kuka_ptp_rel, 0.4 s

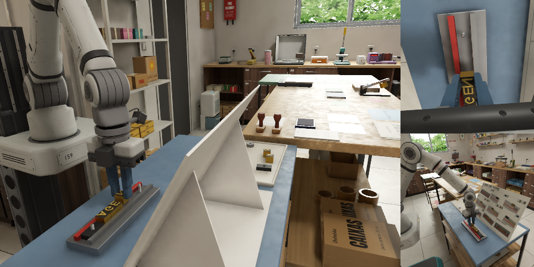R joints 22 33 107 0 40 -119, 540 -190 56, 0 1 -100, 99 12 0, 21. Torso joints 492. Base. Camera 956 -589 364, -45 83 -31, 88 47 -3

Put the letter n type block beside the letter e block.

PTP_REL {A1 0.25, A2 1.25, A3 0.18, A4 0.01, A5 -1.43, A6 -0.26}
GRIP(0.0)
